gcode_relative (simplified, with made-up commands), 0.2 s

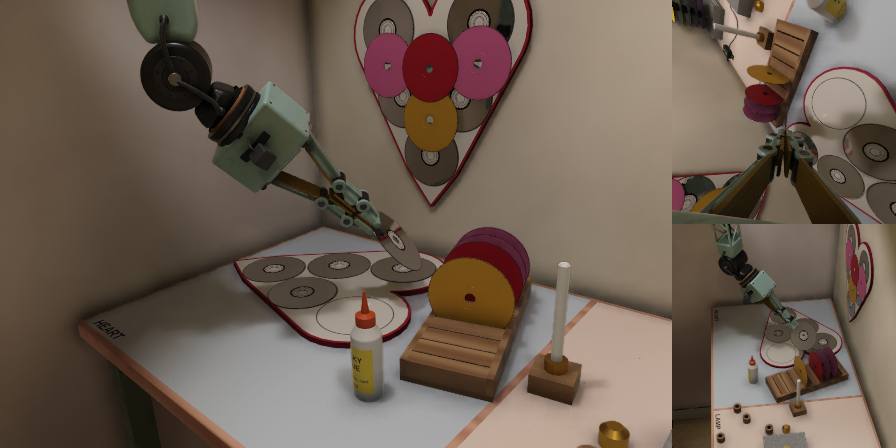R 766 182 156, 63 -36 -69, -37 64 -67, 0. Camera 192 -330 411, 67 67 -32, 69 -72 -6

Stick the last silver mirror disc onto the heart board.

G91 G1 X-16.7 Y-0.7 Z-5.6 A-2.9 B2.0 C7.3 S0.0
